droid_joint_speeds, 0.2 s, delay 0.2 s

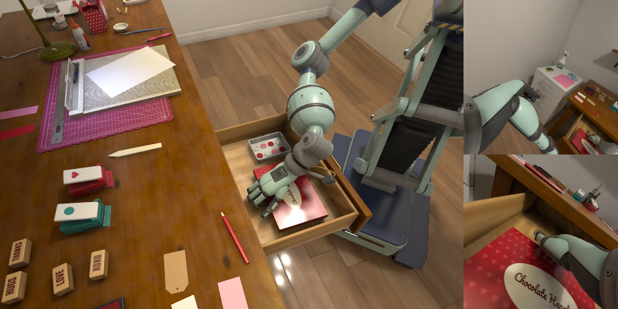R joints 27 36 -36 83 6 -75 75, 588 -375 -4, 2 -2 -100, 70 -71 3, 0, tips 64 95 80, 23 75 102, 5 78 109, -13 73 103. L joints 45 36 -26 139 48 -93 99, 473 89 389, 16 -74 -65, -95 -29 10, 96, tips 15 12 123, 21 -106 124, 4 -106 125, -13 -107 122. Torso joints 315. Camera 962 -291 687, -55 -30 -78, -45 89 -3

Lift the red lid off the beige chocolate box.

[-0.04, 0.01, 0.00, 0.10, -0.02, -0.07, 0.04, 1.00, 0.000, 0.000, 0.000, 0.000, 0.000, 0.000, 0.000, 0.000, 0.000, 0.000, 0.000, 0.000, 0.00, 0.00, 0.00, 0.00, 0.00, 0.00, 0.00, 0.00, 0.000, 0.000, 0.000, 0.000, 0.000, 0.000, 0.000, 0.000, 0.000, 0.000, 0.000, 0.000, 0.000]
